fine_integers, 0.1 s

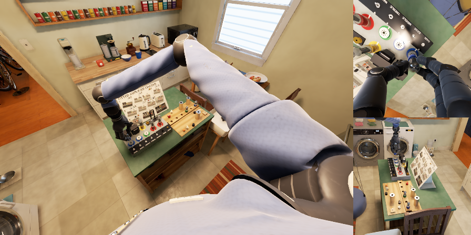R 680 188 1023, 0 -1 -100, -85 52 0, 15, tips 0 -17 176, 15 20 177, -15 19 178. Base. Head -17 49. Camera 150 -9 1735, 62 -20 -76, -29 -96 1
67976,18765,102280,15377,-27341,50,1464,0,-1746,17584,1517,2001,17732,-1517,1936,17753,0,0,0,-2944,8472

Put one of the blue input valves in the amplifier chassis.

68006,18681,100241,15417,-27391,-27,58,0,1135,16089,1517,-330,16788,-1517,-393,16808,4,0,-3,-2941,8472
